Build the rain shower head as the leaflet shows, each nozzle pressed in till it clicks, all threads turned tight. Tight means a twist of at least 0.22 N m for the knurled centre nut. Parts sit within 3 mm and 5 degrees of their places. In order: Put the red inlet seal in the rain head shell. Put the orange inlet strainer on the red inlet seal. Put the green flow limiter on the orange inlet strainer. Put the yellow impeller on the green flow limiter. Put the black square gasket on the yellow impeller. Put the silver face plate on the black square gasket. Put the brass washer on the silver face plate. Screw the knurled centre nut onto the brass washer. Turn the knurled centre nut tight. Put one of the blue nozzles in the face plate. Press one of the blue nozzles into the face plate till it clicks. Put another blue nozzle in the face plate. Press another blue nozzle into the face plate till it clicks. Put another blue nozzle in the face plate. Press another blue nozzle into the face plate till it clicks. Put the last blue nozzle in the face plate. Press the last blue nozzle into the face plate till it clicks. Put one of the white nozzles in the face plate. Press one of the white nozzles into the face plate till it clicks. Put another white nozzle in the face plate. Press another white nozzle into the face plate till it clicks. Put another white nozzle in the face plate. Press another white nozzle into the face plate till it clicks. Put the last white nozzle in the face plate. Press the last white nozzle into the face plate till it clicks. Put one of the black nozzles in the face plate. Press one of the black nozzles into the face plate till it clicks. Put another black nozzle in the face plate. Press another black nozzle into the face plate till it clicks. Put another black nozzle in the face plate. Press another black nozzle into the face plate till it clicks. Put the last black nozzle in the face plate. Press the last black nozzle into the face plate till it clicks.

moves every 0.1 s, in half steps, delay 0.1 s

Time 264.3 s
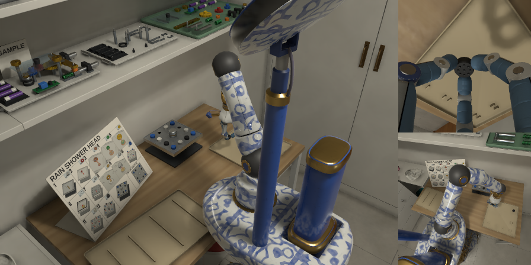C536 R526751594500600500549500587019t500482647i515509646m484509647e518635533

R411468540502506501500
R408472540502506501500
R408478540500508500500
R407484542500508500500
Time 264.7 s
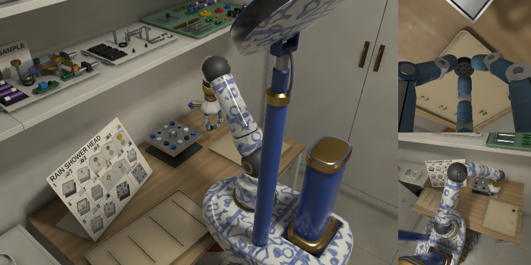C536 R506745603500600500553500585019t500482646i515509646m484509646e510639533

R407490542500508503500
R404496542500508503500
R407502542502506501500
R415508538502506501500
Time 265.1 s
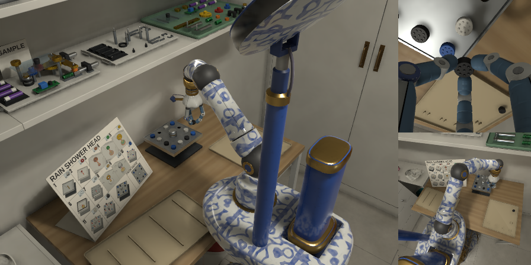C536 R485743612500600499558500581019t500482646i515509646m484509646e501649537

R426508534502506501500
R445508526
R468504515500502503500
R487502507
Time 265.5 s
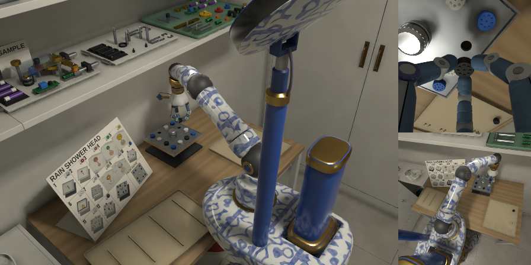C536 R471744618501600500561500579019t500482646i515509646m484509646e496661543

R498500503
hold
hold
R502508501
R503518500
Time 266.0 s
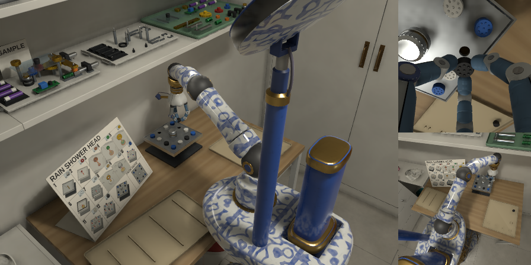C536 R470745619500600500561500579019t500482646i515509646m484509646e496663544

R503526500
R501530498
R500528500
R500522500
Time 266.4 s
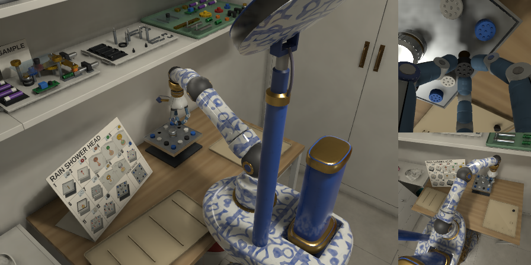C536 R470750619500600500561500579019t500482646i515509646m484509646e495665545

R500516500
R500514500
hold
hold
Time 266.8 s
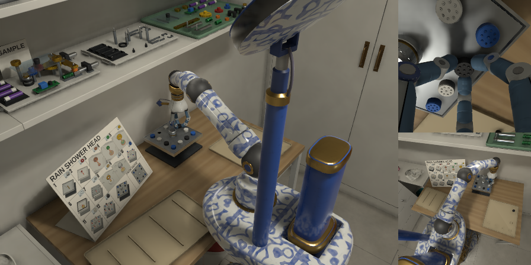C536 R470754619499600500561500579019t500482646i515508646m484509646e495666545

hold
Rt500505498i494497497m506496497
Rt500502499i498499499m502499499
Rt500499500i501500500m499500500
Rt500499500i501501500m499501500
Rt500498500i502501500m498501500
R500498500t500498500i502501500m498501500
R500490500t500496500i503502500m497502500
